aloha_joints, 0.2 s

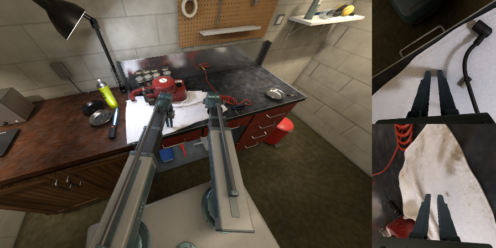R joints 21 50 50 1 -52 -81, 656 -396 66, 58 -21 -79, -67 43 -61, 14. L joints -26 103 104 0 -90 0, 596 -97 15, 0 0 -100, 44 90 0, 14. Torso joints 665. Camera 34 -26 710, 60 -20 -77, -32 -95 0
[-0.456, 0.103, 0.104, -0.002, -1.569, 0.005, 0.17, 0.361, 0.050, 0.050, 0.017, -0.906, -1.416, 0.17, 0.665]

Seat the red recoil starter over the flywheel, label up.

[-0.448, 0.099, 0.100, -0.003, -1.571, -0.002, 0.17, 0.361, 0.050, 0.050, 0.016, -0.906, -1.416, 0.17, 0.664]
